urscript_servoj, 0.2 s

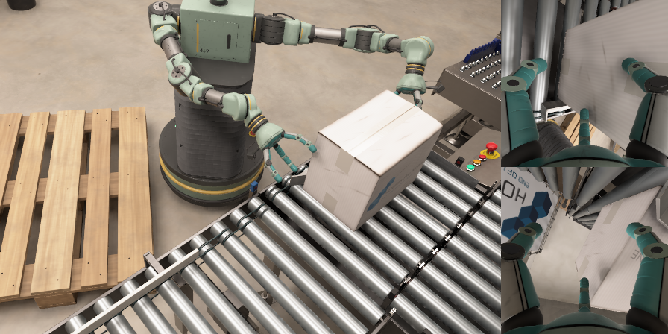R joints 83 -18 -61 41 -137 40 89, 708 300 862, 61 71 -34, -75 66 2, 134, tips 0 -75 146, 65 37 146, -65 37 146. L joints 111 92 -84 73 -105 89 -39, 454 679 874, 70 -10 -71, 71 13 69, 120, tips 0 68 147, 59 -34 147, -59 -34 147. Torso joints 97. Camera 1605 127 1788, -69 3 -73, -5 99 9
servoj([1.4410, -0.3220, -1.0616, 0.7149, -2.3922, 0.6976, 1.5496]) # right
rq_move(15) # right
set_thumb([0.000, -0.075, 0.146]) # right
set_index([0.065, 0.037, 0.146]) # right
set_middle([-0.065, 0.037, 0.146]) # right
servoj([1.9298, 1.6000, -1.4656, 1.2818, -1.8250, 1.5454, -0.6841]) # left
rq_move(39) # left
set_thumb([0.000, 0.068, 0.147]) # left
set_index([0.059, -0.034, 0.147]) # left
set_middle([-0.059, -0.034, 0.147]) # left
set_torso([0.097])

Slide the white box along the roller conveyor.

servoj([1.4404, -0.3234, -1.0632, 0.7194, -2.3986, 0.6993, 1.5569]) # right
rq_move(16) # right
set_index([0.064, 0.038, 0.146]) # right
set_middle([-0.064, 0.038, 0.146]) # right
servoj([1.9173, 1.5837, -1.4706, 1.3175, -1.8194, 1.5113, -0.6261]) # left
rq_move(38) # left
set_thumb([0.000, 0.069, 0.146]) # left
set_middle([-0.059, -0.034, 0.146]) # left
